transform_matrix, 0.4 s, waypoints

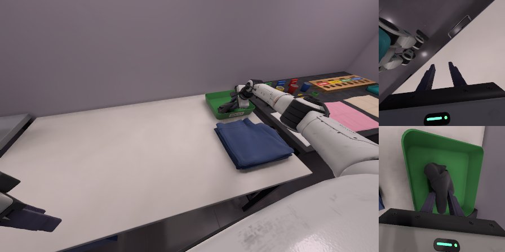R 693 -558 857, 53 -9 -84, 80 -27 53, 35. L 321 260 1012, 0 0 -100, 65 76 0, 45. Base. Head -22 45. Camera 146 -30 1370, 66 -26 -71, -37 -93 0
right matrix: 0.275 0.800 0.533 0.693 0.958 -0.272 -0.087 -0.558 0.075 0.535 -0.842 0.857; gripper: 0.035
left matrix: -0.758 0.652 -0.004 0.321 0.652 0.758 0.005 0.260 0.006 0.001 -1.000 1.012; gripper: 0.045
base: 0.000 0.000 0.000
head: -0.383 0.784

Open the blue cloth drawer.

right matrix: 0.276 0.800 0.533 0.690 0.958 -0.272 -0.087 -0.557 0.075 0.535 -0.841 0.865; gripper: 0.073
head: -0.382 0.784
